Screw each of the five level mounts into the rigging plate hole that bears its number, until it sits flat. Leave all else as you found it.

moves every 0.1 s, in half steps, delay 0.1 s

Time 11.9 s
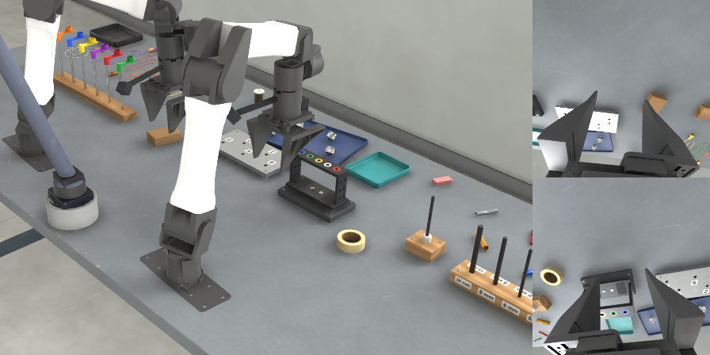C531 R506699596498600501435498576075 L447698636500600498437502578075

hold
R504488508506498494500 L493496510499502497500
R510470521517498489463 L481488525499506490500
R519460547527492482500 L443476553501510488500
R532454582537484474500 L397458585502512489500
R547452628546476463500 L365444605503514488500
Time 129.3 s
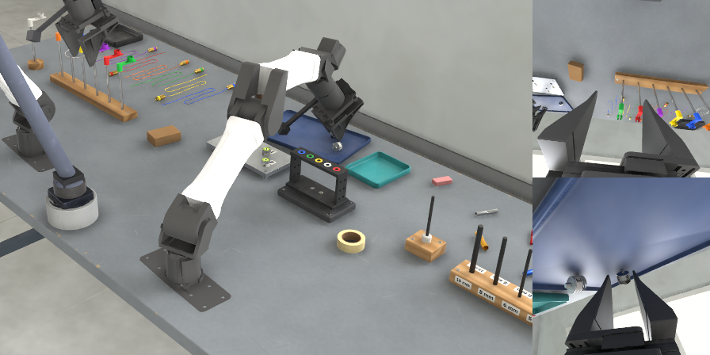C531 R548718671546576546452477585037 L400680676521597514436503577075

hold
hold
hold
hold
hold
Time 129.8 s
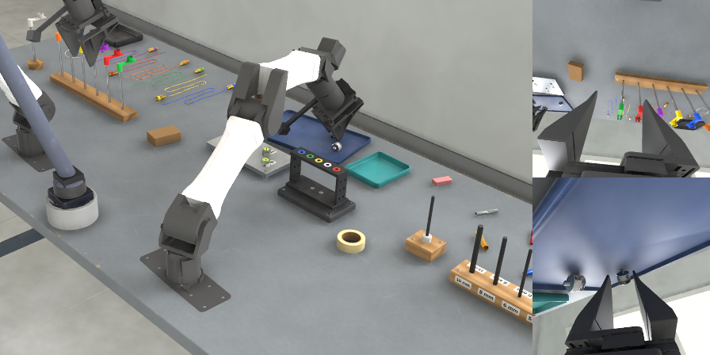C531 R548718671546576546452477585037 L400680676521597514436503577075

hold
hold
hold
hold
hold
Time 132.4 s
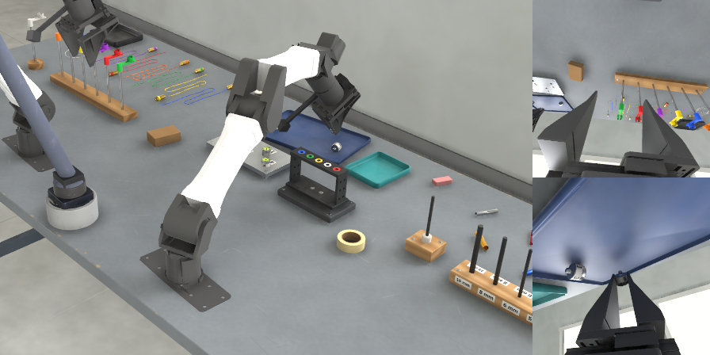C531 R547713671544575549445480581019 L400680676521597514436503577075

R371452430447352482500
R354468427449336483500
R350478422455330484500
R353480418465328488500
R358476417478326493500
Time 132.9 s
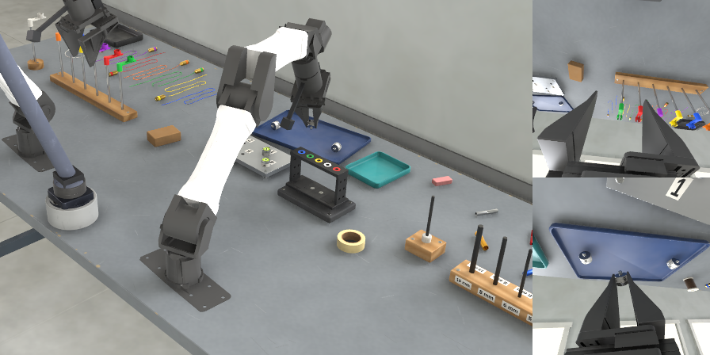C531 R529708661516586548403504525019 L400680676521597514436503577075

R363470418492328497500
R363468420505330503500
R363466425518334509500
R359466427529338514500
R358466429537346520500
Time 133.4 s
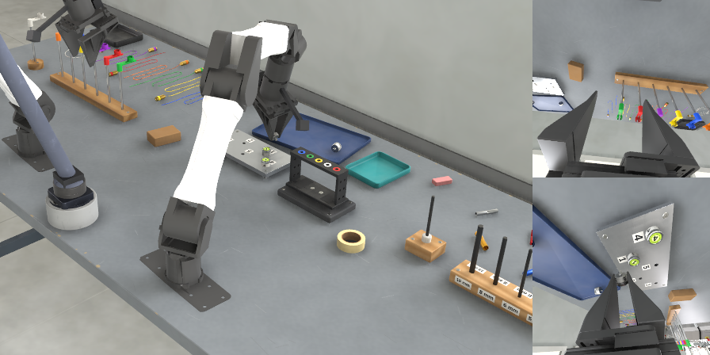C531 R507709646477591533423503437019 L400680676521597514436503577075

R362470429541360525500
R377484435537382527500
R401516443522414529500
R425542454507442526500
R448552466496466521500
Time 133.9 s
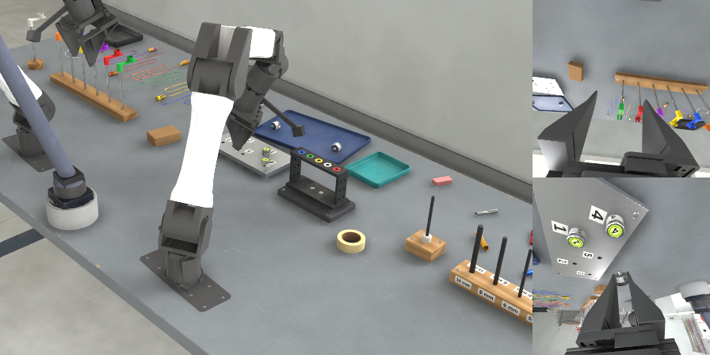C531 R487710633446583515485508401019 L400680676521597514436503577075

R463552476489482517500
R473552482
R479546484487494513500
hold
hold
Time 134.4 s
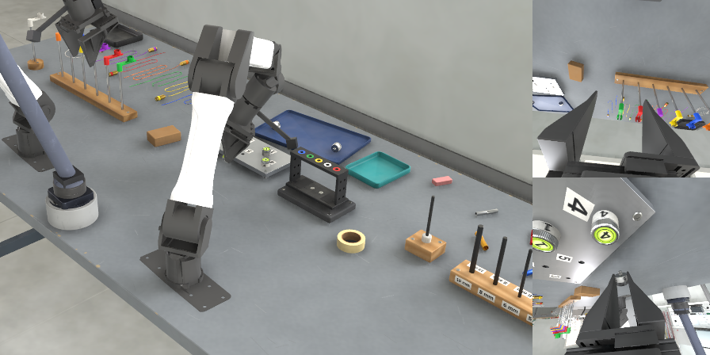C531 R483716630440580507497506400019 L400680676521597514436503577075

hold
R483526496500494507500
R484536502504492508500
R484542499504490508500
R484542499
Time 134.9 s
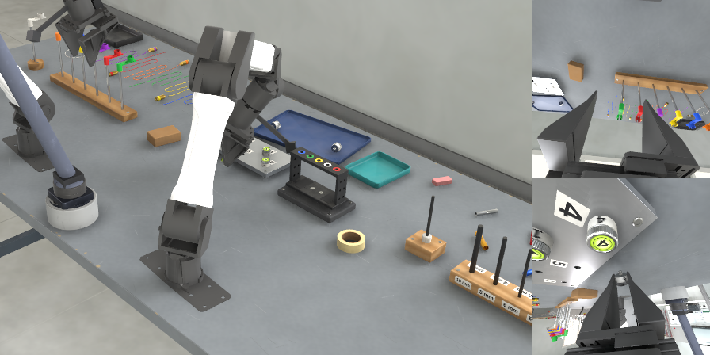C531 R482718630439579505499506400019 L400680676521597514436503577075

R486536500
R486530500
R487524501
R489520502501496506510
R489518502501498506505
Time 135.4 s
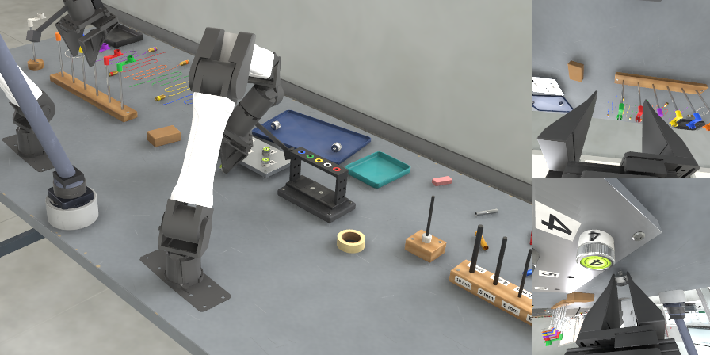C531 R481721629438578505501507400019 L400680676521597514436503577075

hold
hold
R489518502501498506518
hold
hold
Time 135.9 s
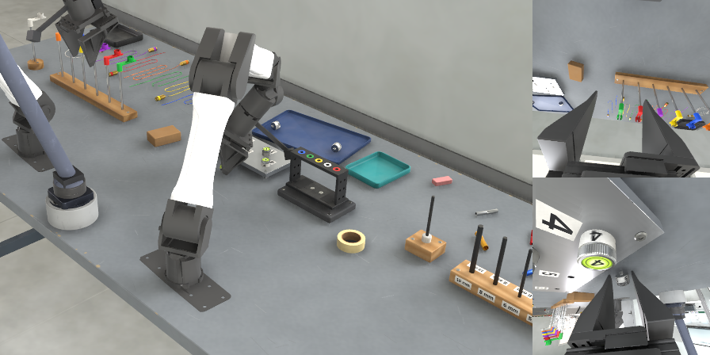C531 R481721629438578505502508400041 L400680676521597514436503577075

hold
R494514501499498502500
R513500502493502481500
R534486506490506455500
R541482511486508428500
R546478514485512403500
R544476513490514390500
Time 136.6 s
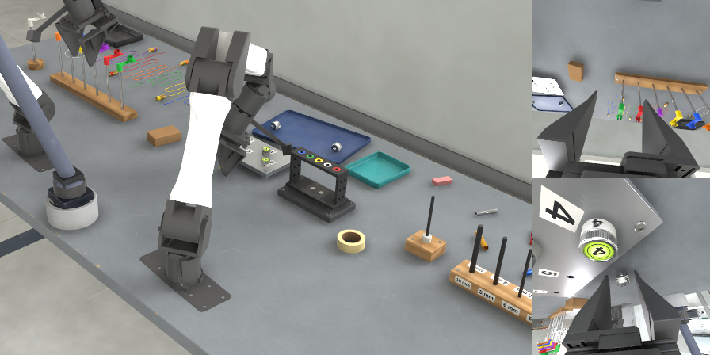C531 R481721629448586501502502400042 L400680676521597514436503577075

R541476511498520384500
R537470510513524384500
R529468503522526387500
R528476494522524387500
R526480491518522390500
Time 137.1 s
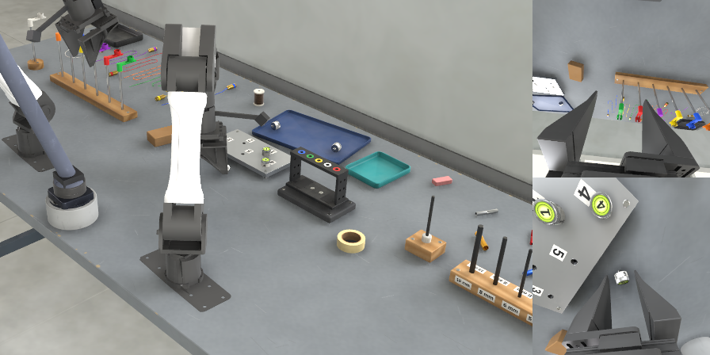C531 R481721628506600497499497400042 L400680676521597514436503577075

R518474498517516396500
R507472504516510405500
R499490504507504425500
R493500503504500447500
R497496505
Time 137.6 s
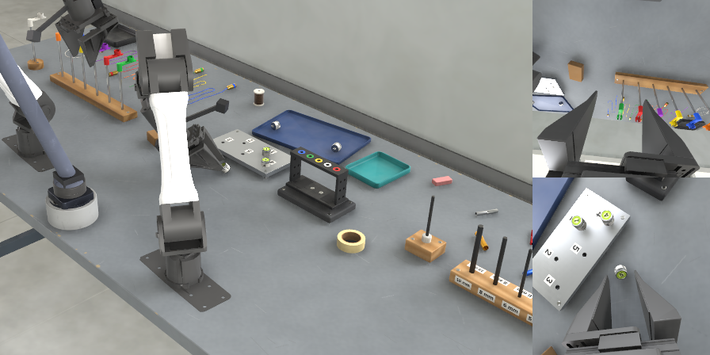C531 R479720627554584502497504400042 L400680676521597514436503577075

R501490506503500481500
hold
hold
R512496515511494495500
R518496524521486497500
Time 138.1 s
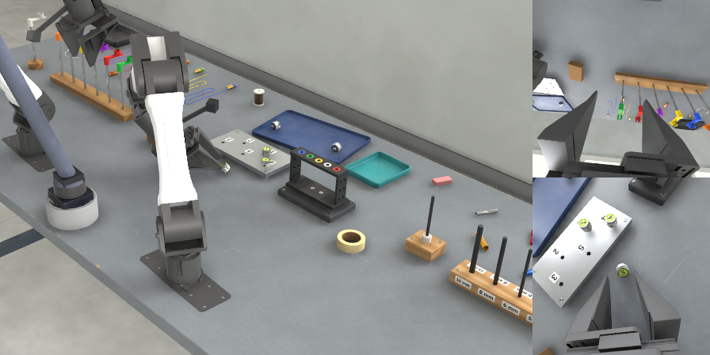C531 R479719628560580504498507400042 L400680676521597514436503577075

R523500523523484498500
R523494516523484498500
R522482517523488498500
R522484507
R518484505512494496500
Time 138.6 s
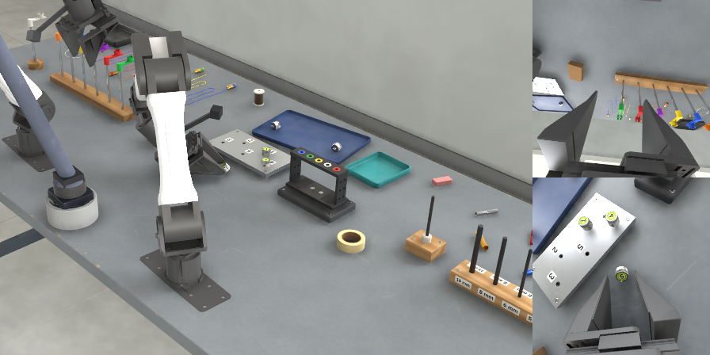C531 R481721628560579513504513401042 L400680676521597514436503577075

hold
R514486504505498496500
hold
hold
R509494501503502502500
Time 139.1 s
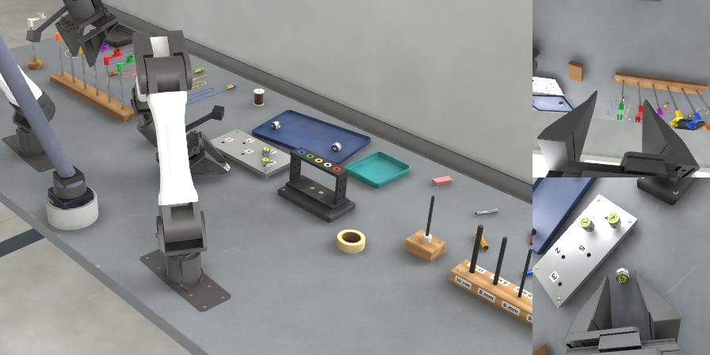C531 R482721628560579515506515401042 L400680676521597514436503577075

R502500501503502509500
R502502501
R502502501
R502502501503502509500
hold
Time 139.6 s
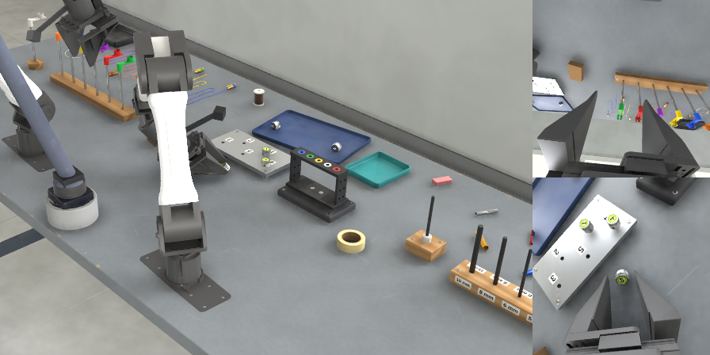C531 R482721628559579515505514401042 L400680676521597514436503577075

R502500501
hold
R502498501503500507473
hold
hold
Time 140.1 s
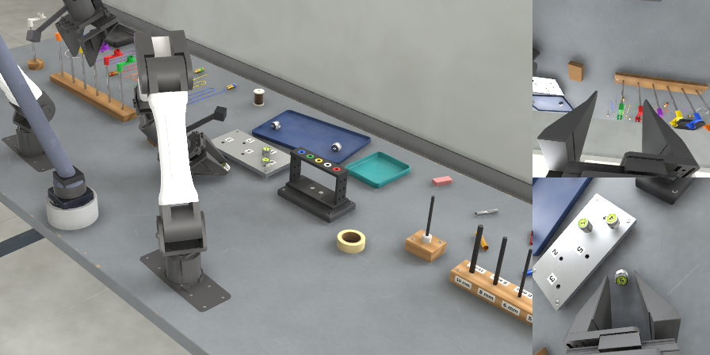C531 R482722628558580514505514401031 L400680676521597514436503577075

hold
R501498503504500505492
hold
R501496503
R501486506508500506504
R499476509510500507500
R498468511512500508500
R497460512512498511500
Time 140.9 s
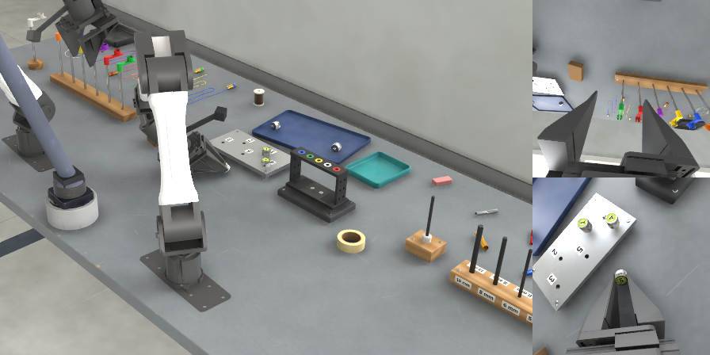C531 R482721628558580515505515401019 L400680676521597514436503577075

R496450514505492518500
R495446518494486527500
R500462522477480542500
R502480530464472558500
R508486539462466571500
